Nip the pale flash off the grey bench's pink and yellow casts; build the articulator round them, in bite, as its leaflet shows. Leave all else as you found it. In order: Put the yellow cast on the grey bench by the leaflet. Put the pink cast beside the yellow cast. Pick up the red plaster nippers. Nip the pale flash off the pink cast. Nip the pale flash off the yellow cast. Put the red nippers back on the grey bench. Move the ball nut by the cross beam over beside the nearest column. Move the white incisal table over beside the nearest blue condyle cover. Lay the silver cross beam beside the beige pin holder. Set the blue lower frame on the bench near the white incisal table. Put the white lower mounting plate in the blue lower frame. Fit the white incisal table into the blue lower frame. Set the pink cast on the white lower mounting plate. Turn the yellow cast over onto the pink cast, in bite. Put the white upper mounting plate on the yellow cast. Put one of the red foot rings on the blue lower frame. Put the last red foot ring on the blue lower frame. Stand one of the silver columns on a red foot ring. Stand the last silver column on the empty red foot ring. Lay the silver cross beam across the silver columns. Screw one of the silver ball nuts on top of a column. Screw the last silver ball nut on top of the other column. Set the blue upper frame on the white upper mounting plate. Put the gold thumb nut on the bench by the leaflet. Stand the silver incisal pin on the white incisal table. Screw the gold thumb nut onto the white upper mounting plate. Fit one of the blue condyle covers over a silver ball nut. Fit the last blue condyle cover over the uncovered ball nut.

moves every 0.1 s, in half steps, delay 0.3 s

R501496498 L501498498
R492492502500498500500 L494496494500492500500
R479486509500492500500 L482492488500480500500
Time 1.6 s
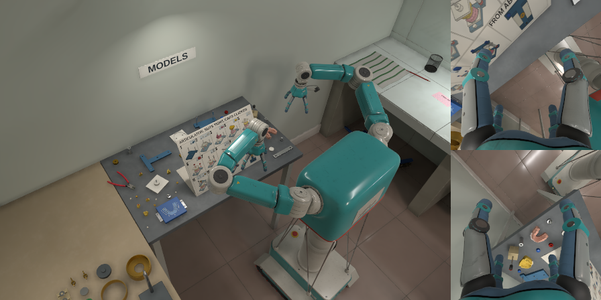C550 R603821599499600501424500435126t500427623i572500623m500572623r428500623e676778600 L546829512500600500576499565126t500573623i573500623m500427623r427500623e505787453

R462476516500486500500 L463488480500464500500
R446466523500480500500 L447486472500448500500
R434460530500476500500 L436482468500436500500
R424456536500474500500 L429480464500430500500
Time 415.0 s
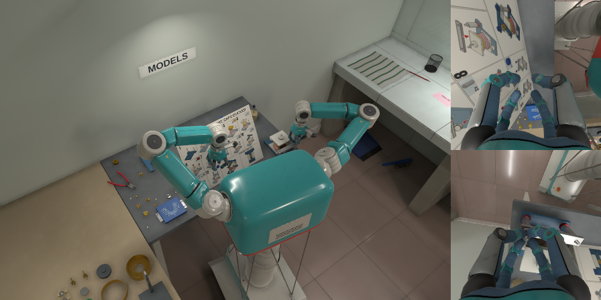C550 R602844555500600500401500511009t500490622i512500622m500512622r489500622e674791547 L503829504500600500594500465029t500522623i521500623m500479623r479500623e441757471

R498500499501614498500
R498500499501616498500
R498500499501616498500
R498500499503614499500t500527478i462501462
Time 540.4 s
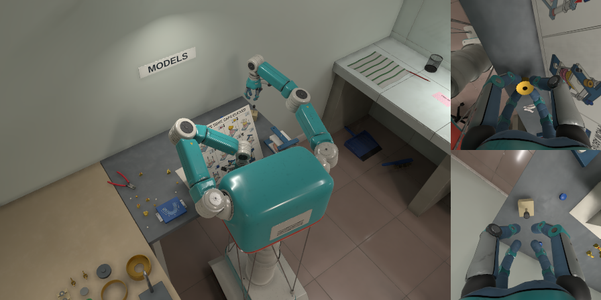C550 R548826620500600500410500456028t500479623i521500623m500521623r480500623e597787569 L530859508498600507410495543022t500517622i519500623m500481622r483500624e467772502

L501504498i483501492m502515493r516501492
Li483501492m502515493r516501492e504496500
Li484501492m502515493r516501492
Lm502515493
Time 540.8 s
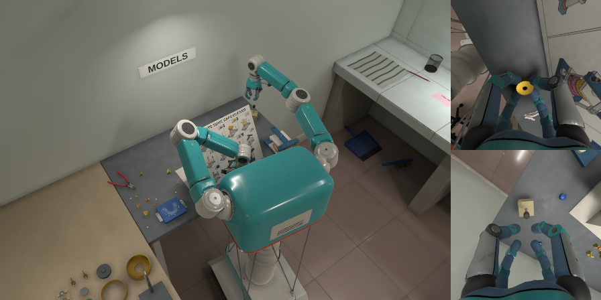C550 R548826620500600500410500456028t500479623i521500623m500521623r480500623e597787569 L530864509498600507410495543022t500517622i519500623m500481622r483500624e468775503

Lm502515493
R504502497 Lm502515493
R507514495 Lm502515493r517501492
R510526494 Lm502515493r517501492
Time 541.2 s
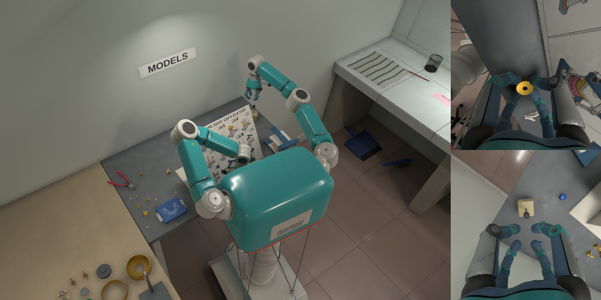C550 R548826620500600500410500456028t500479623i521500623m500521623r480500623e597787569 L530864508498600507410495543022t500517622i519500622m500481622r483500624e468774503

R513532493 Li484501493m502515493r517501492
R513536493 Li484501493m502515493r517501492
R509538496 Li484501493m502515493r517501492
R504534497 Li484501493m502515493r517501492
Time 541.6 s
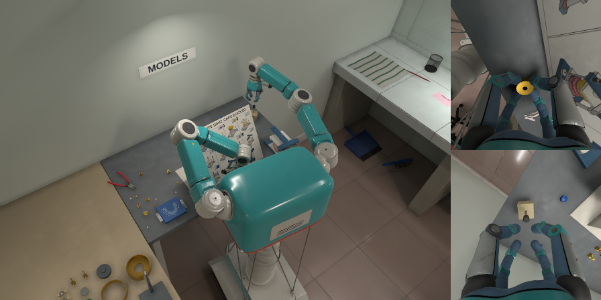C550 R549829619500600500410500456028t500479623i521500623m500521623r480500623e600790570 L530864508498600507410495543022t500517622i519500622m500482622r483500624e468774503

R501528498 Li484501493m502515493r517501492
R501520498 Li484501493m502515493r517501492
R501514498 Li484501493m502515493r517501492
R501506498 Li484501493m502515493r517501492
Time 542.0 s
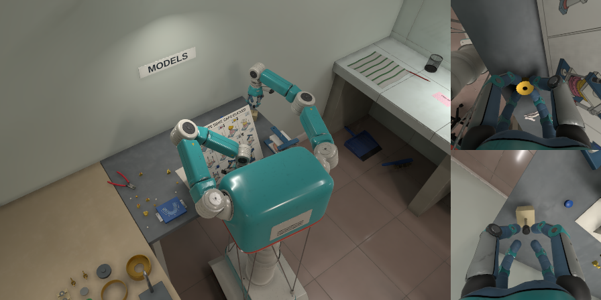C550 R551838619500600500410500456028t500479623i521500623m500521623r480500623e605795571 L530864508498600507410495543022t500517622i519500622m500481622r483500624e468774503

Li484501493m502515493r517501492
Li484501493m502515493r517501492
Li484501493m502515493r517501492
Li484501493m502515493r517501492
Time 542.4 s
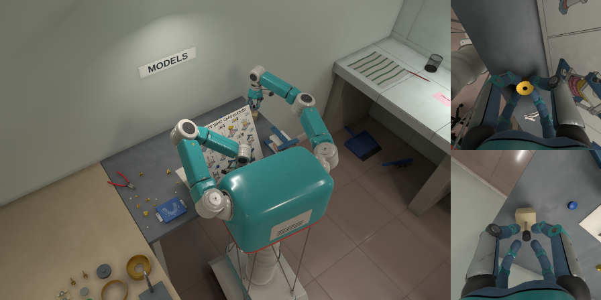C550 R551842619500600500410500456028t500479623i521500623m500521623r480500623e606797572 L530864508498600507410495543022t500517622i519500622m500481622r483500624e468774503

Rt500505500i495500500m500496500r504500500 Li484501493m502515493r517501492
Li484501493m502515493r517501492
Rt500505500i495500500m500495500 Lt500490495i484501493m502515493r517501492
Rt500505500i495500500m500495500r504500500 Li484501493m502515493r517501492
